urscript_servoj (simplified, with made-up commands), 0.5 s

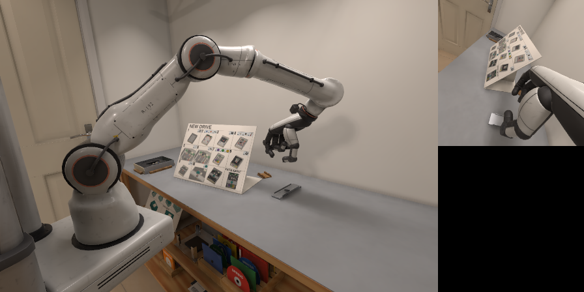R joints 40 43 67 4 107 -142, 594 -272 153, -9 12 -99, 46 89 7, 28, tips 23 32 155, 24 101 156, 9 62 105, -14 57 94, -31 55 84. Torso joints 485. Base. Camera -203 -539 419, 81 54 -23, 54 -84 -7
servoj([0.6972, 0.7538, 1.1725, 0.0682, 1.8691, -2.4785])
rq_move(203)
set_thumb([0.023, 0.032, 0.155])
set_index([0.024, 0.101, 0.156])
set_middle([0.009, 0.062, 0.105])
set_ring([-0.014, 0.057, 0.094])
set_little([-0.031, 0.055, 0.084])
set_torso([0.485])
set_base([0.000, 0.000, 0.0000])

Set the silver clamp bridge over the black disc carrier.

servoj([0.6550, 1.1511, 0.7355, -0.0549, 2.0129, -2.6126])
rq_move(202)
set_index([0.023, 0.100, 0.156])
set_little([-0.030, 0.055, 0.084])
